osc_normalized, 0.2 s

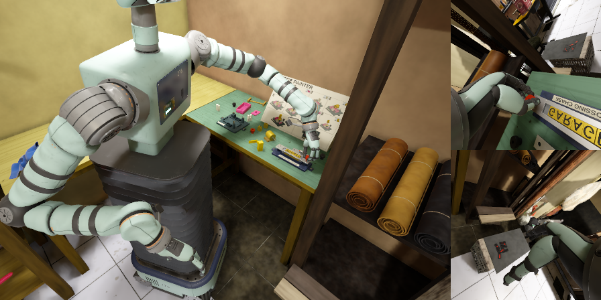R 242 -321 66, 0 0 -100, 100 0 0, 81, tips 13 -10 103, 18 89 104, 3 90 105. L 542 245 56, 0 0 -100, -57 82 0, 7, tips 25 -30 103, 22 -51 106, 4 -48 104. Base. Camera 439 -581 725, -23 73 -64, 95 30 0

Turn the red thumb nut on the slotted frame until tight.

[0.000, 0.000, 0.000, 0.000, 0.000, 0.000, -1.00, 0.000, 0.000, 0.000, 0.000, 0.000, 0.000, 0.000, 0.000, 0.000, 0.000, 0.000, 0.000, 0.000, 0.000, 0.000, 0.85, 0.058, 0.074, 0.021, 0.018, -0.071, 0.020, -0.006, -0.038, 0.013, 0.000, 0.000, 0.000]
